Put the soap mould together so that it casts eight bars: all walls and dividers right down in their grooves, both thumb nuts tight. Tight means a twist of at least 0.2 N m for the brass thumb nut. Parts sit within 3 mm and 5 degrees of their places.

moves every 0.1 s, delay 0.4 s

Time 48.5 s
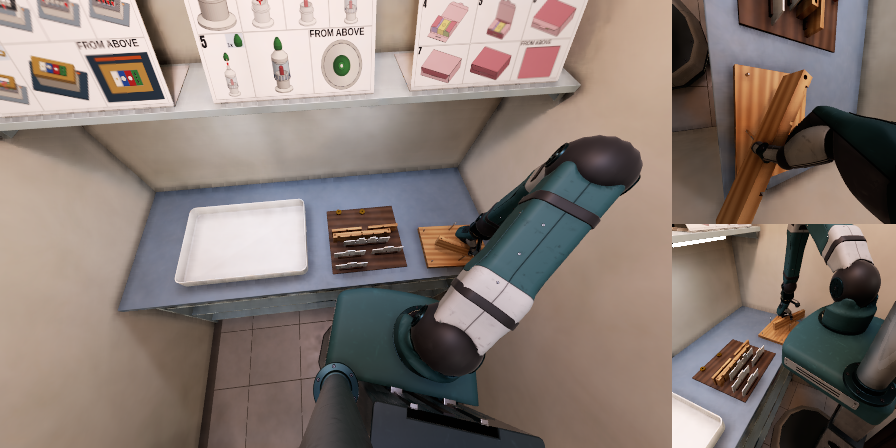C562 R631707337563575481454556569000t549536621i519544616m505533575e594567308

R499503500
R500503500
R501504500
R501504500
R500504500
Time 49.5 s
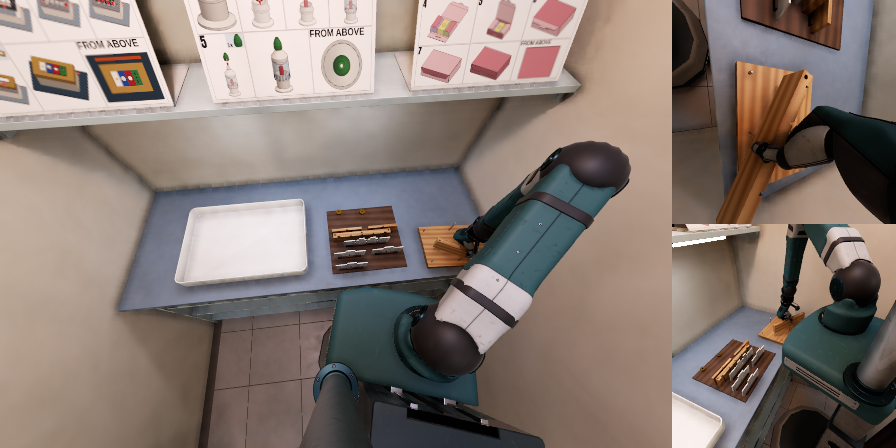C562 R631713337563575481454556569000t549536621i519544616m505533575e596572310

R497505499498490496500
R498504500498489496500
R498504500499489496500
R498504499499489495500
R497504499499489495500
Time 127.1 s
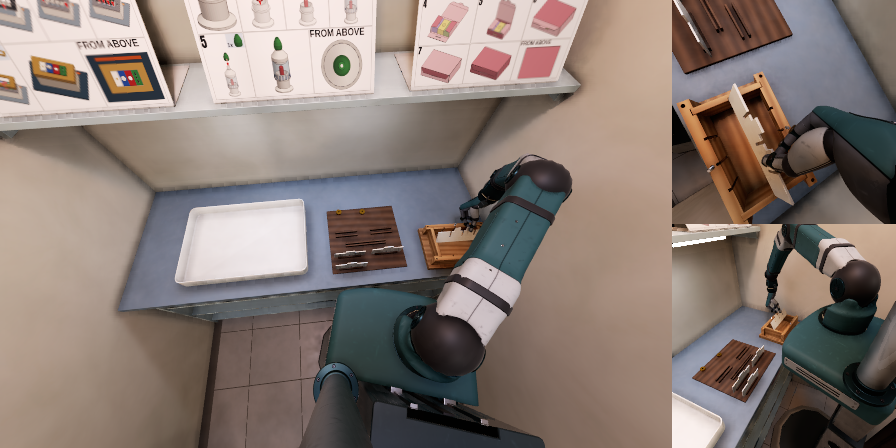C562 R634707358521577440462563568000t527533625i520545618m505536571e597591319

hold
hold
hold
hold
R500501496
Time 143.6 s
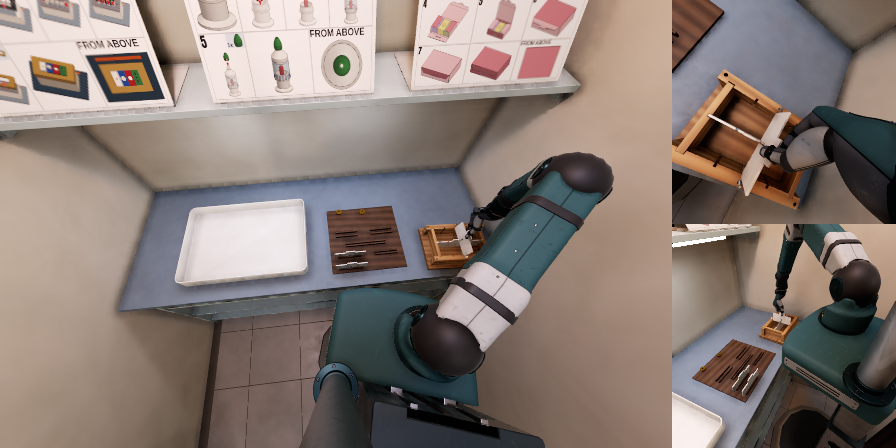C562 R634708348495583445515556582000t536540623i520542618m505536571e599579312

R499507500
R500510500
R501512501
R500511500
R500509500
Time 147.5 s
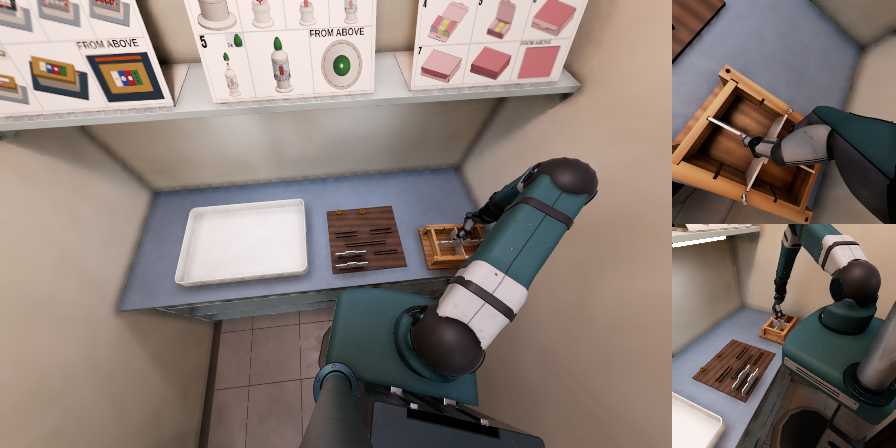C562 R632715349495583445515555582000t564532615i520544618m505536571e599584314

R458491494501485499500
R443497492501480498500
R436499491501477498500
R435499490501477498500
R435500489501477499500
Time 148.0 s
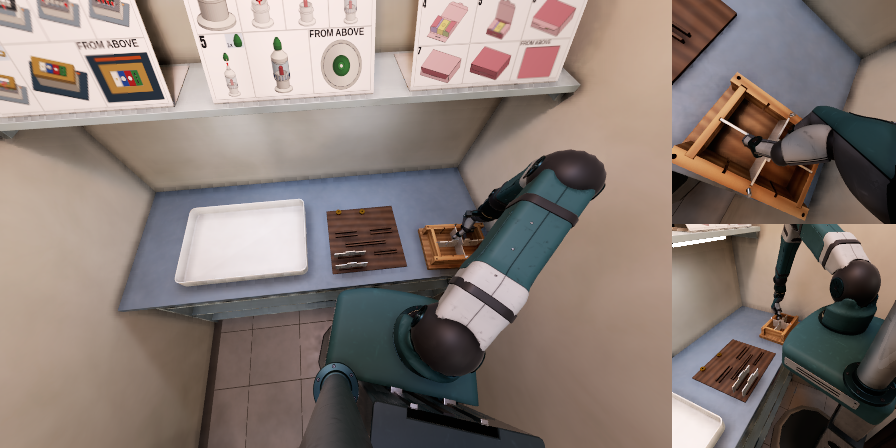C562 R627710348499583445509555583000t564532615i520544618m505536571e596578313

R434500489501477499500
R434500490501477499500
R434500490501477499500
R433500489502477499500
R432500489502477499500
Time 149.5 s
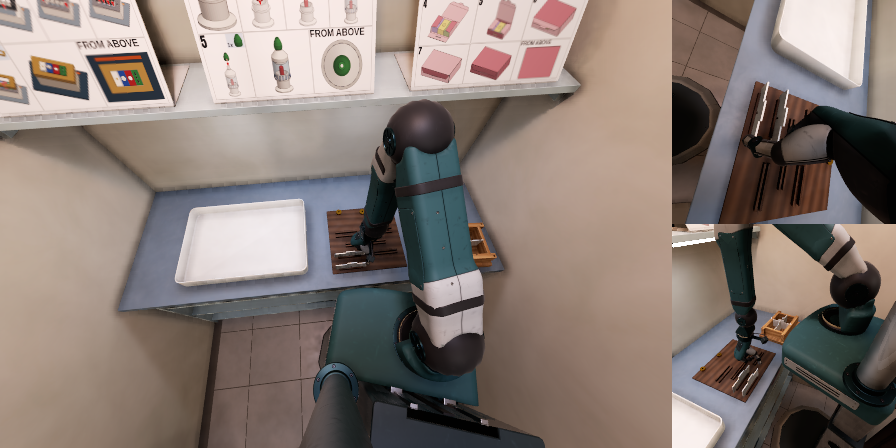C562 R527709332552585494422550538000t564532615i520544618m505536571e527561318

hold
hold
R499500500
hold
hold
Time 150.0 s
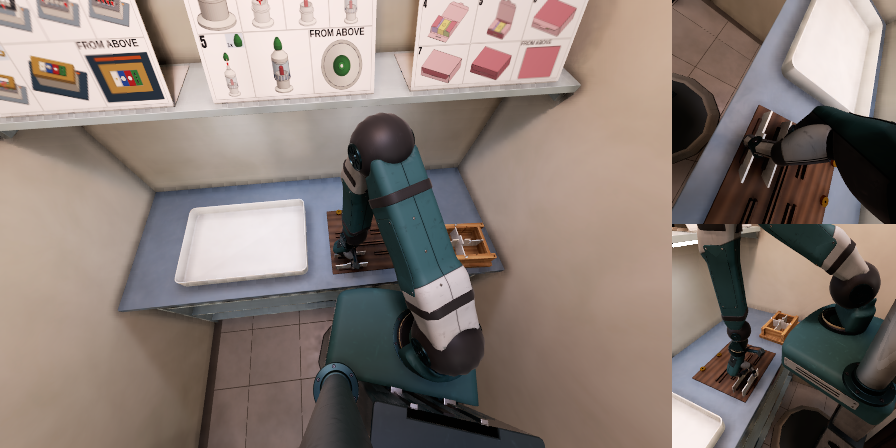C562 R515713330551586503417549527000t564532615i520544618m505536571e516565317

hold
R500508500t501497500
R500517499
R500520499t501497500
R500519499
R501515498
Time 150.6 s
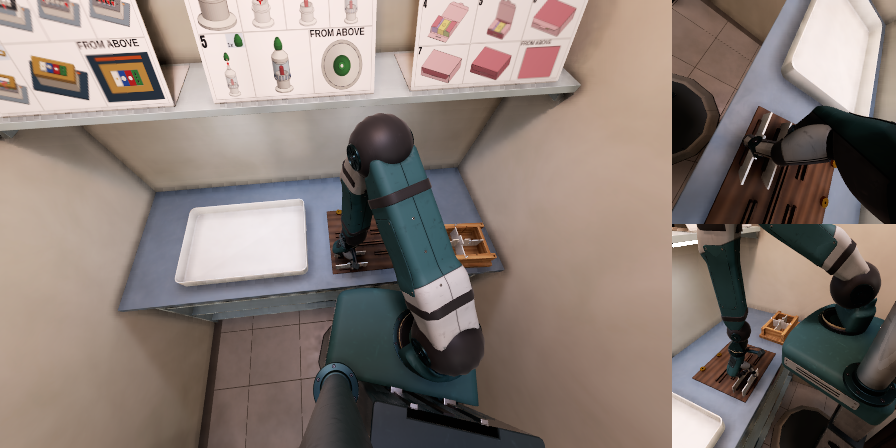C562 R514712330551586503417549527000t564532615i520544618m505536571e516565317

R501510497t501499500
hold
R500501499
Rt501499500
hold
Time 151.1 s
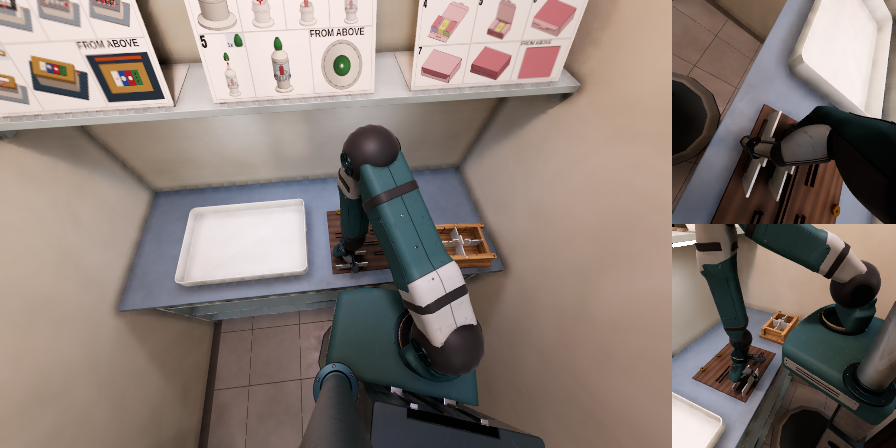C562 R514722329551586503417549527000t565529615i520544618m505536571e513574321

Rt493497503
Rt493496503
Rt492508502
Rt492508502
R500500500t492508502
Rt493507501
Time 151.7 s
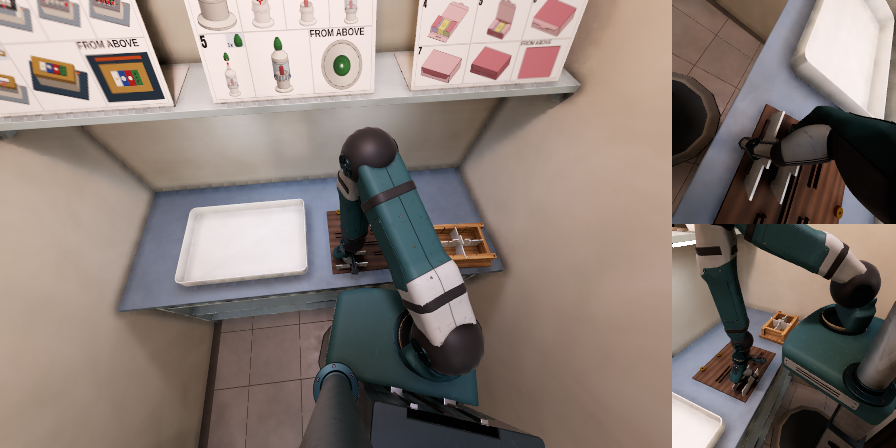C562 R514723329551586503417549527000t565527616i520544618m505536571e513575322

Rt493505501
Rt493503501
Rt493502501
Rt493502501
Rt493502501
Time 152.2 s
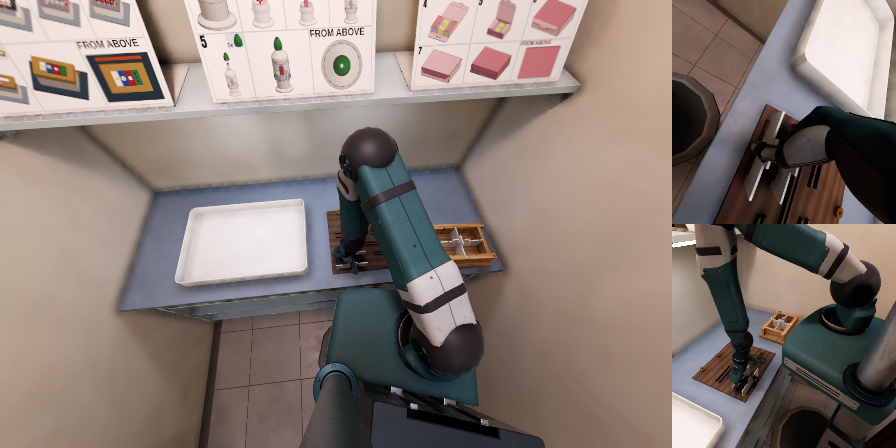C562 R514723329551586503417549527000t551536620i520544618m505536571e513575322

Rt493501502
Rt493499502
Rt493498502
Rt493497502
Rt493497502i500499500
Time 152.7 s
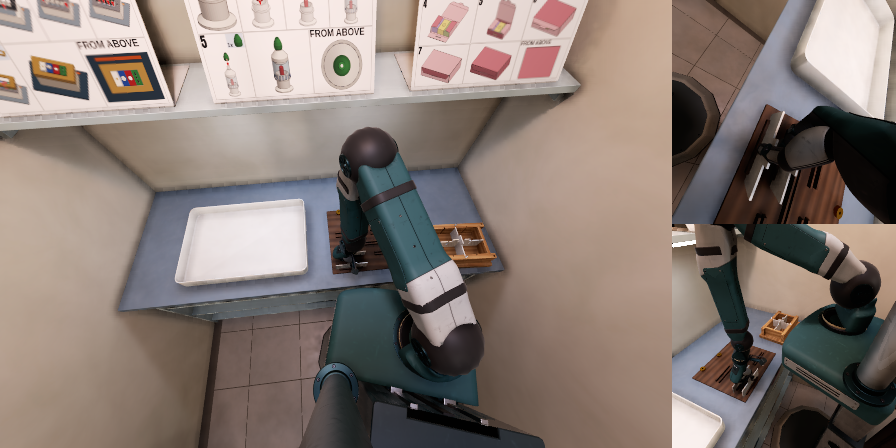C562 R514723329551586503417549527000t540539622i520544618m505536571e513575322

Rt493497502
hold
hold
Rt495500500i500499499
R500499500
R500493500
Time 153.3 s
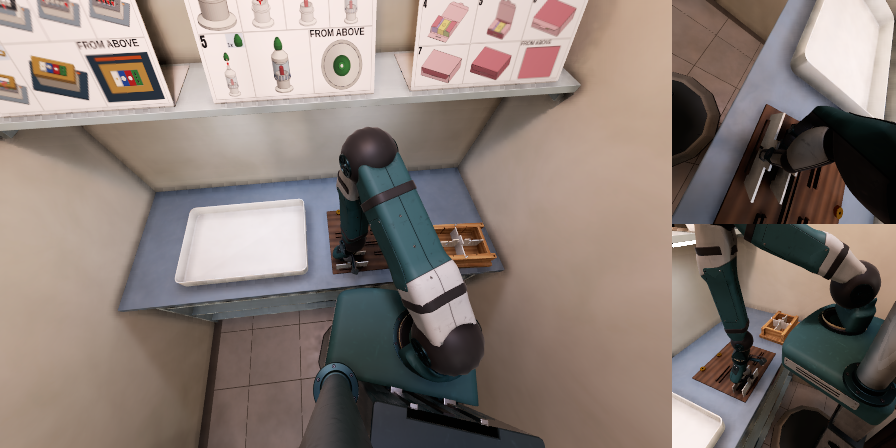C562 R514723329551586503417549527000t534536625i520543618m505536571e513575322

R500486499
R500478499
R500471500
R500465500
R501463500500500500500
R501468500
R501477500
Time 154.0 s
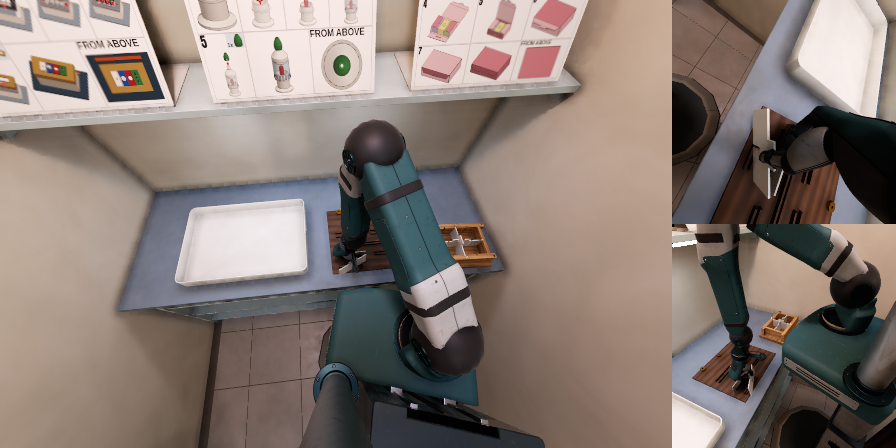C562 R514716329551586503417548527000t533534625i520543618m505536571e514569319

R500488500
R500496501
hold
hold
R513500505499507500500
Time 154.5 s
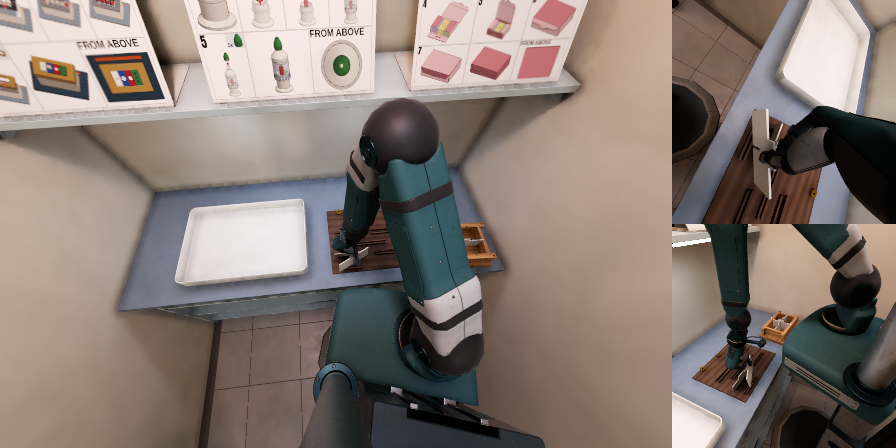C562 R514700329551586503417548527000t532534625i520543618m505536571e519554309

R528499510498515500500
R544499517497522500500
R557499521497528500500
R566499523497532501500
R571499523496533501500
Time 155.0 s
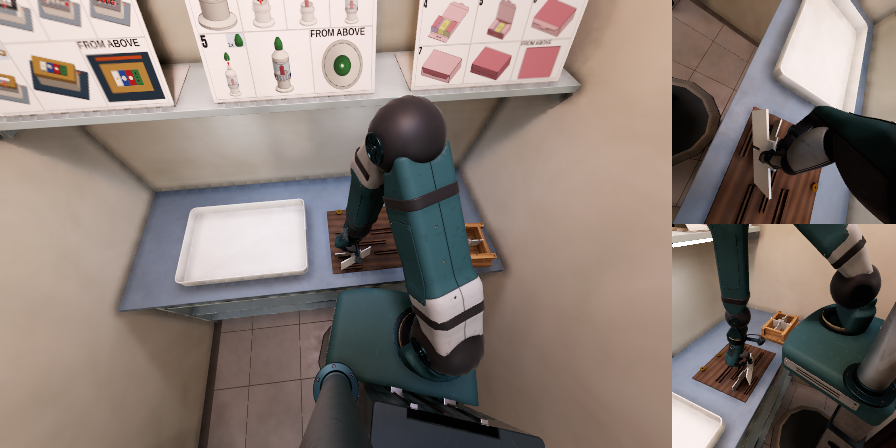C562 R518699330551586498419549533000t532534625i520543618m505536571e522553309

R575499521496533501500
R578499520497533501500
R581500518497533501500
R583500516497533502500
R585500513497534502500
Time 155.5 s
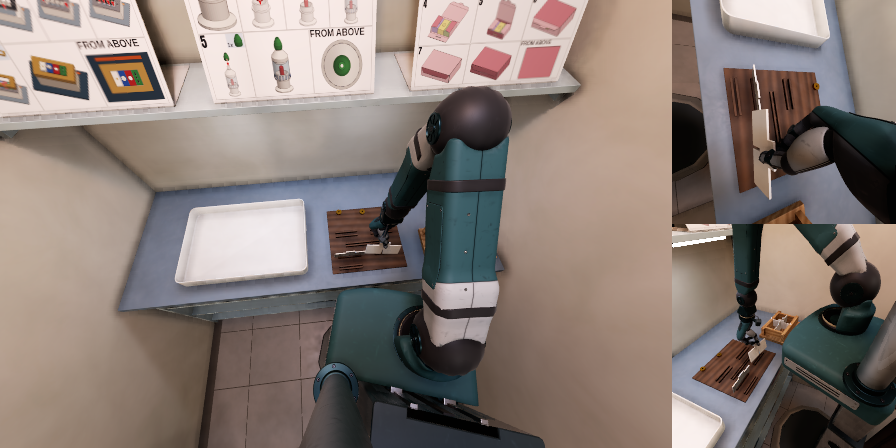C562 R549699340540585467447551567000t532534625i520543618m505536571e543554315

R586500510498534502500
R586500507498533502500
R587501505498533502500
R587501502498533502500
R586501499498533502500
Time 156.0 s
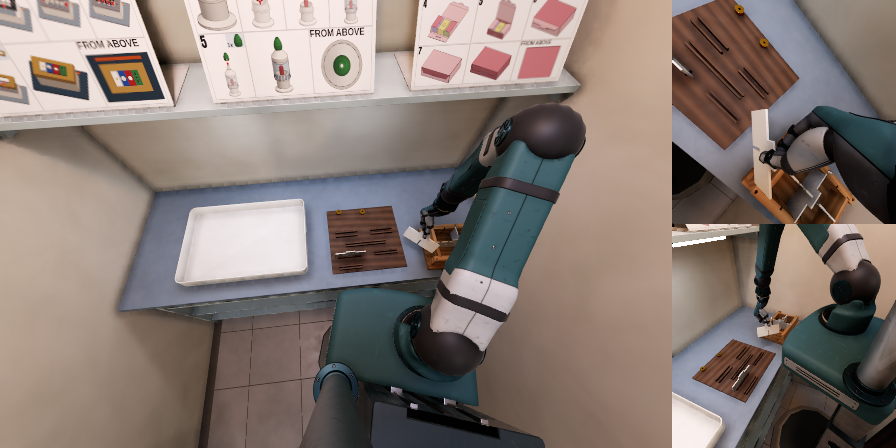C562 R591699347508583445494555583000t532534625i520543618m505536571e572560315

R580503496498531502500
R568506495498526501500
R542512497499516501500
R516517499500507500500
R503513500
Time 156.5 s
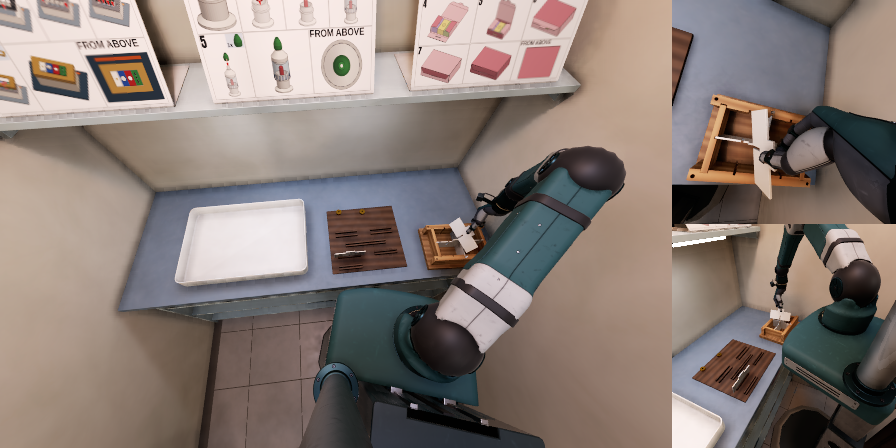C562 R635699349470580448540560569000t532534625i520543618m505536571e597574310

hold
hold
hold
R499500501
hold
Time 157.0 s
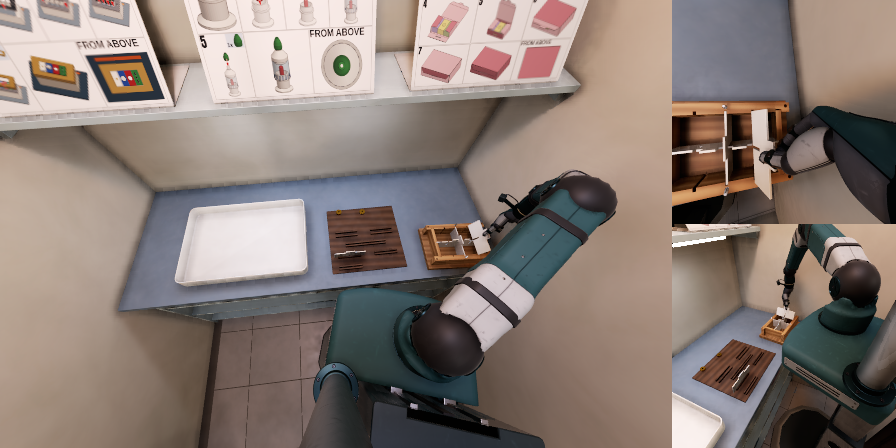C562 R650705347459579454552562559000t532534625i520543618m505536571e608589307

hold
hold
R500500501500501500500
R500500503501502499500
hold
hold
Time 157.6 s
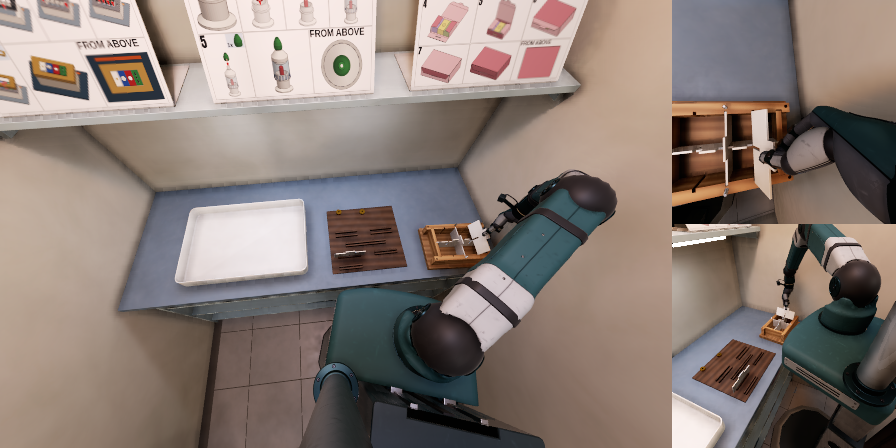C562 R649705348459579454552562559000t532534625i520543618m505536571e608589307

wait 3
R500502499
R501505498499500501500
R501505498
R500504499
R499502499
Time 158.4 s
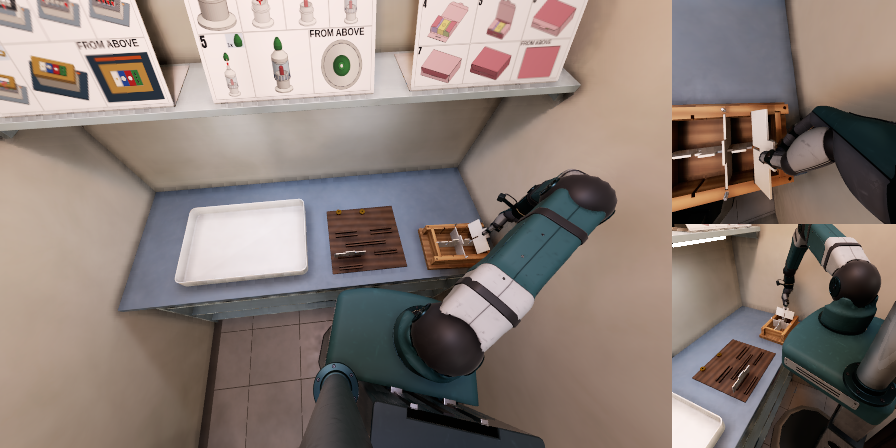C562 R649705349459580455554561559000t532534625i520543618m505536571e608588308

R499502498
R499503498
R499505499
R498506500
R497505499
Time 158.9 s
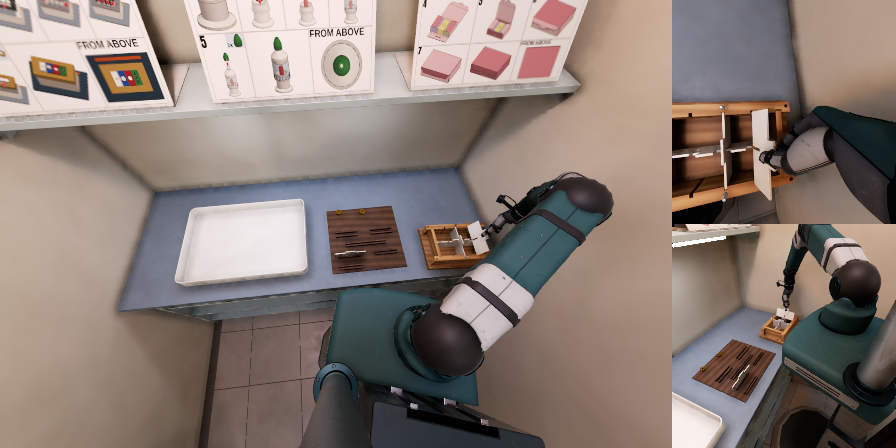C562 R650707348458579455553562558000t532534625i520543618m505536571e608590308

R498503499t501506499i500499500
R499502499
Rt501507499
Rt501508498
Rt501509498
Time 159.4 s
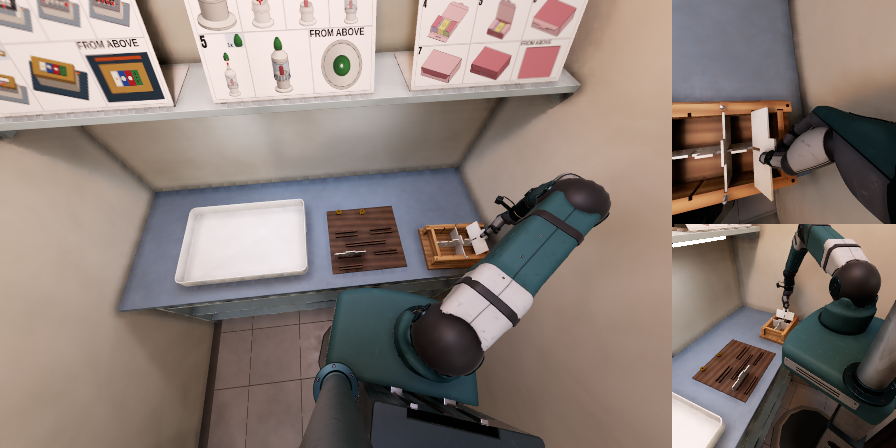C562 R649709348458579455553562558000t531534625i520543618m505536571e608591308

Rt501508498
R499501500
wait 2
R499498500
R499495500
R500493501
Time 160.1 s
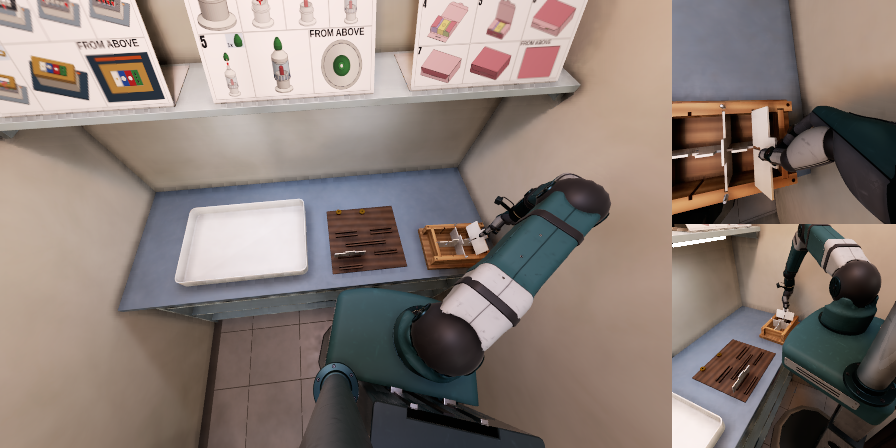C562 R649709348458579455553561558000t535537625i520544618m505536571e608591308

R501492500
hold
hold
hold
hold
hold
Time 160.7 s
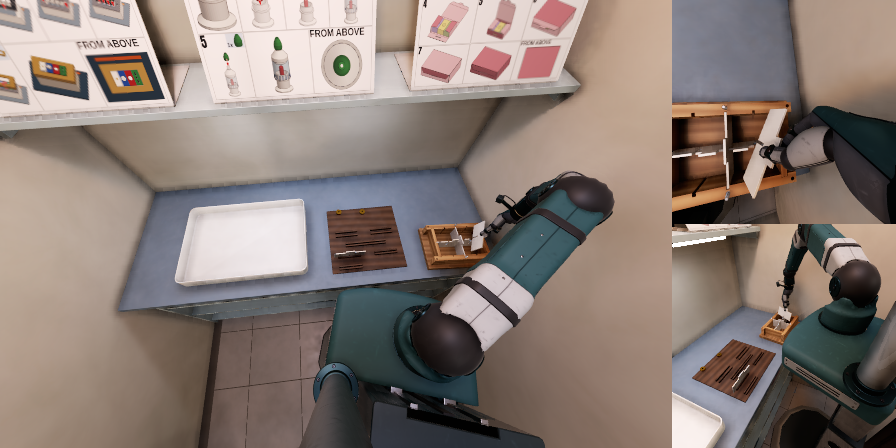C562 R649706348458579455553561558000t536540624i520544619m505536571e608589308

R500490500
R499481501501498499500
R498484502502493498500
R498493502502490497500
R498498501502489497500
R498498501502489497500
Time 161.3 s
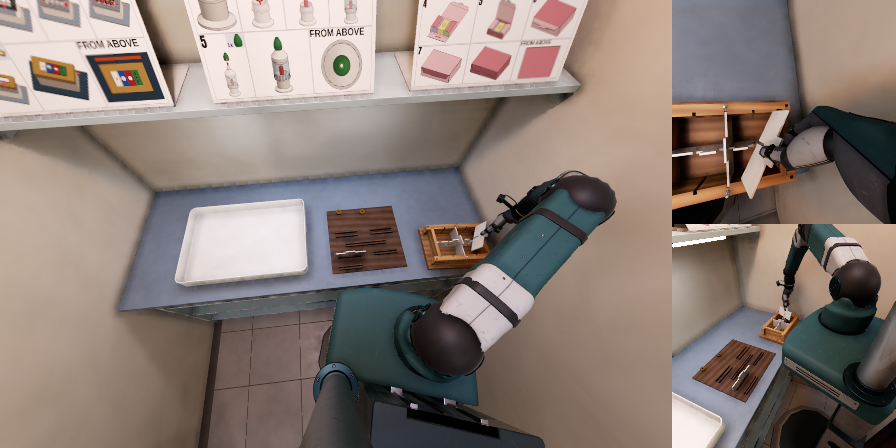C562 R649705348458579455553562558000t536540624i520544619m505536571e608588307

R497497501502489497500
R496497501502489497500
R496498501502489497500
R496498501502489497500
R496498500502489496500
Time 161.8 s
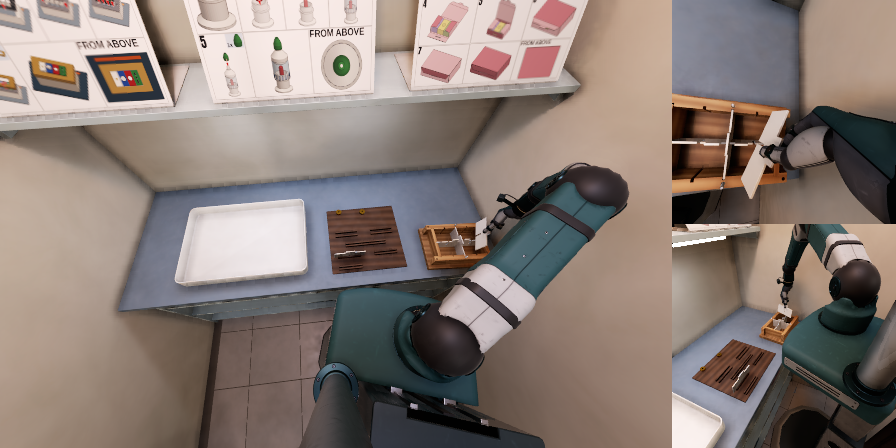C562 R648700348470583452545556569000t536540624i520544619m505536571e605582307

R496499500502489496500
R496502499502490497500
R496507499501491497500
R498512500
R499514500
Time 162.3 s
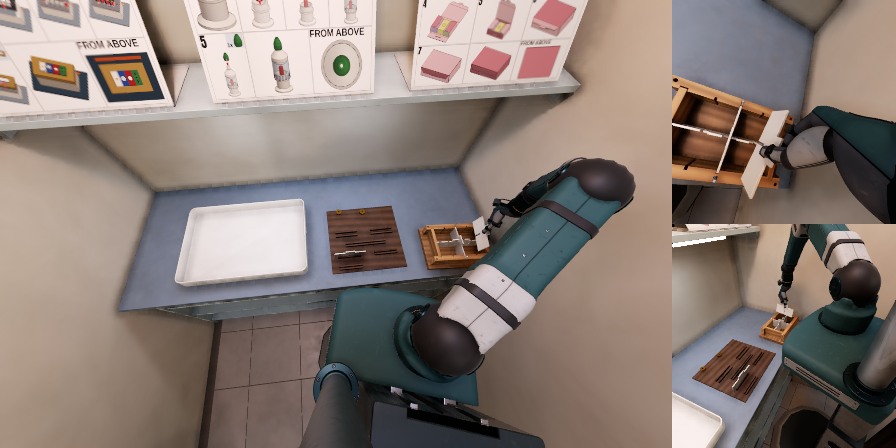C562 R647699349484585450534552578000t536540624i520544619m505536571e603577307

R500509500500500500500
R500503500
hold
hold
hold
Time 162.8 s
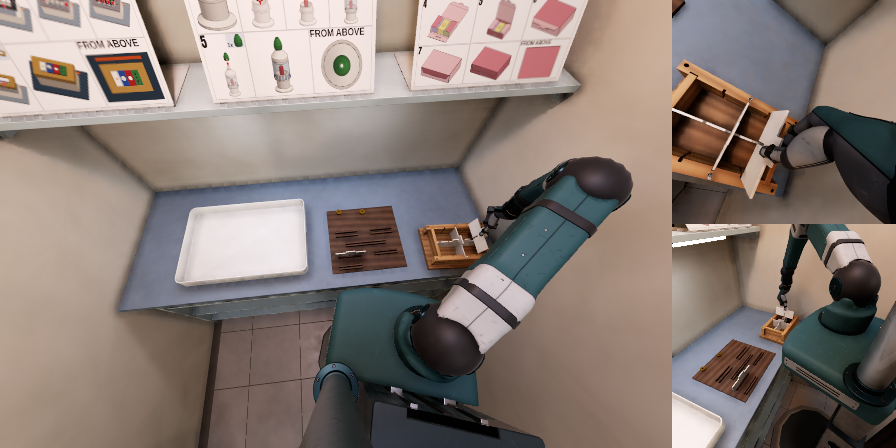C562 R646704349495587451525549584000t536540624i520544619m505536571e602578308

R500501499501499499500
R500503499
R499504499500499499500
R500505499
R500503498
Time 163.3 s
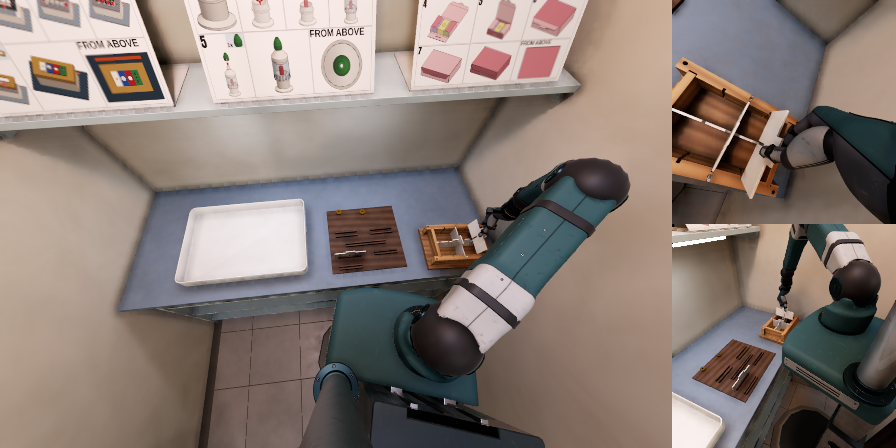C562 R646705349496587451525548584000t536540624i520544619m505536571e602579308

R500501498500500500500
R500502499
R499504500
R499504501
R499504501
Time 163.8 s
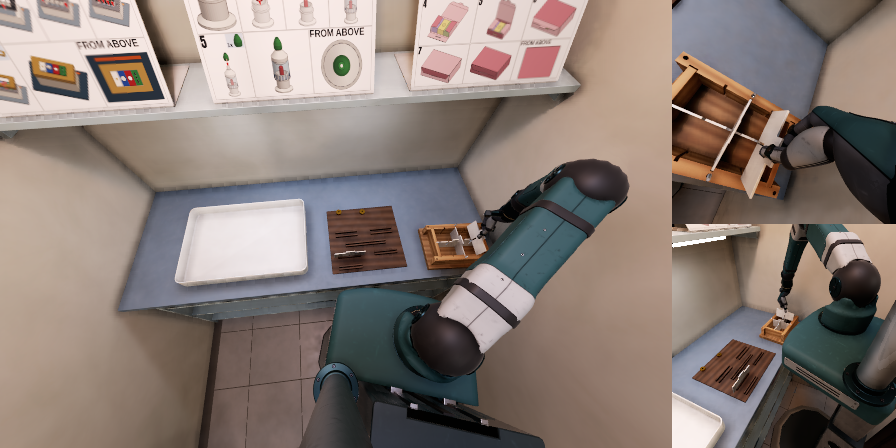C562 R646706348497587452525548584000t536540624i520544619m505536571e603579308

hold
hold
hold
hold
hold
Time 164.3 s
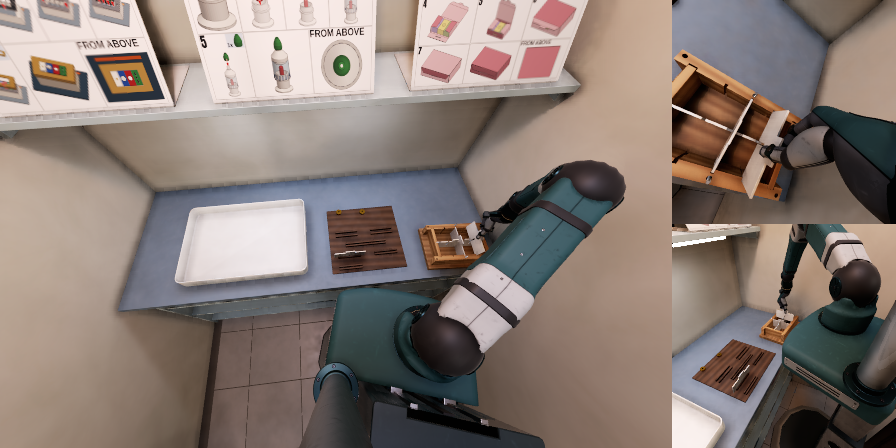C562 R646708348497587452525547585000t536540624i520544619m505536571e603580308

R498502500
R495503501
R495505502
R496507502
R498510501
R499512501
R500512501
R500511500
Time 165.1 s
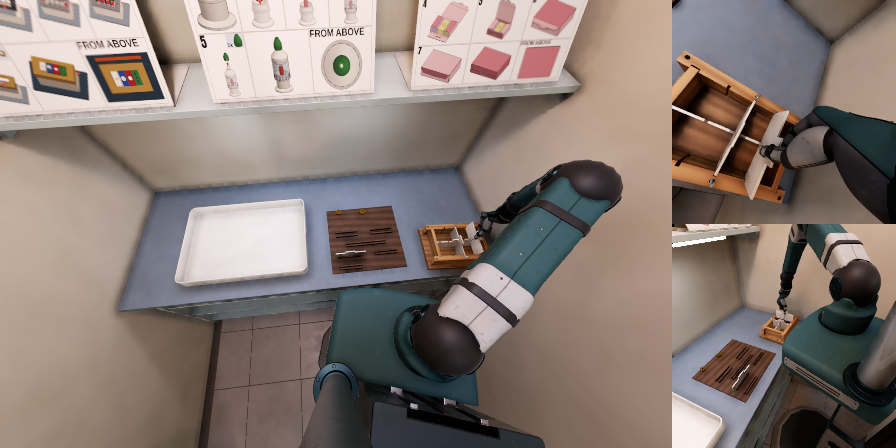C562 R644709348497588452524547585000t536541624i520544619m505536571e603581309

R500507500
Rt494497501i500499499
R499502500t493498500
Rt493498500
Rt493497501
